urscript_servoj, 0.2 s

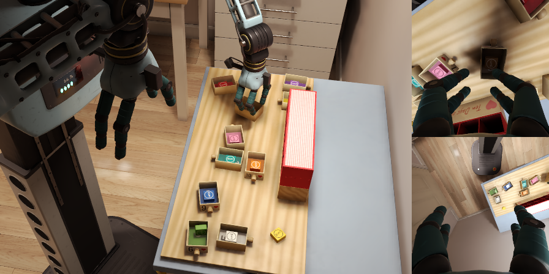R joints 131 38 -92 113 129 -98 -13, 335 -93 1312, 0 0 -100, 0 100 0, 112, tips 19 -66 131, 19 66 131, -19 66 131, -19 -66 131. L joints 37 96 -84 114 -107 43 113, 284 437 883, 4 -3 -100, 4 100 -3, 37, tips 19 27 131, 19 -27 131, -19 -26 131, -19 26 131. Torso joints 831. Base. Camera 718 -492 1873, -36 56 -74, 85 53 -1
servoj([2.2914, 0.6549, -1.6144, 1.9667, 2.2560, -1.7101, -0.2225]) # right
rq_move(0) # right
set_thumb([0.019, -0.066, 0.131]) # right
set_index([0.019, 0.066, 0.131]) # right
set_middle([-0.019, 0.066, 0.131]) # right
set_ring([-0.019, -0.066, 0.131]) # right
servoj([0.6514, 1.6787, -1.4737, 1.9964, -1.8730, 0.7441, 1.9723]) # left
rq_move(169) # left
set_thumb([0.019, 0.027, 0.131]) # left
set_index([0.019, -0.027, 0.131]) # left
set_middle([-0.019, -0.026, 0.131]) # left
set_ring([-0.019, 0.026, 0.131]) # left
set_torso([0.831])
set_base([0.000, 0.000, 0.0000])

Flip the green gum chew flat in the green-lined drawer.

servoj([2.2925, 0.6547, -1.6134, 1.9684, 2.2567, -1.7092, -0.2204]) # right
servoj([0.6495, 1.5526, -1.4358, 2.1269, -2.0150, 0.8287, 1.8172]) # left
rq_move(170) # left
set_thumb([0.019, 0.027, 0.132]) # left
set_index([0.019, -0.027, 0.132]) # left
set_middle([-0.019, -0.027, 0.131]) # left
set_ring([-0.019, 0.027, 0.131]) # left
set_base([0.000, 0.000, 0.0001])
